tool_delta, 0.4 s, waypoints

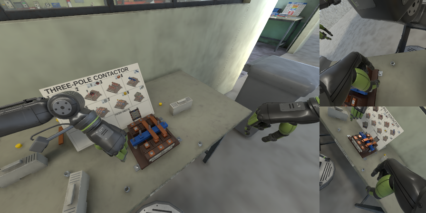R 303 323 205, 0 100 0, -86 0 52, 18, tips 15 24 124, 15 70 125, 6 44 74, -10 40 66, -21 39 60. L -148 407 175, 1 100 1, -92 1 39, 18, tips 15 -24 125, 15 -70 125, 6 -43 74, -10 -40 66, -22 -39 59. Base. Camera 535, 0 70 72, 100 0 0

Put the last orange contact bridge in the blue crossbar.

R502501499500500500499t500500500i500499500m500500500r500500500l500500500 L552632506499500470501t501500500i499500500m500499500r500500499l500500500 B500500500
